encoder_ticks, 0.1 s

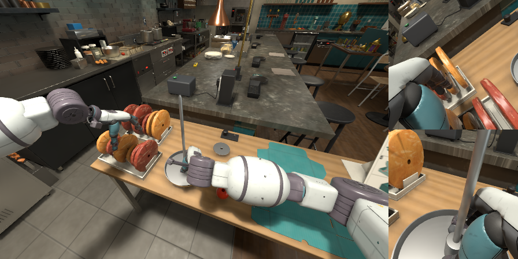R joints 81 31 -83 123 13 -83 107, 608 93 51, 13 38 -92, 98 -19 6, 40, tips 22 28 153, 30 88 154, 5 88 155. L joints 88 81 -66 121 69 -53 25, 641 360 183, 1 0 -100, -94 35 -1, 119, tips 21 14 152, 30 -130 153, 6 -130 155. Torso joints 432. Base. Head 6 41. Camera 222 8 623, 75 8 -66, 10 -99 0
2969,2401,1108,3450,2200,1107,3267,40,22,28,153,30,88,154,5,88,155,3053,2965,1298,3430,2832,1443,2327,119,21,14,152,30,-130,153,6,-130,155,432,0,0,2048,2114,2518

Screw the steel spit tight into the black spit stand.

3025,2467,1080,3429,2322,1348,3082,40,22,28,153,30,88,154,5,88,155,3053,2964,1298,3429,2831,1443,2326,119,21,14,152,30,-130,154,6,-130,154,432,0,0,2048,2115,2517
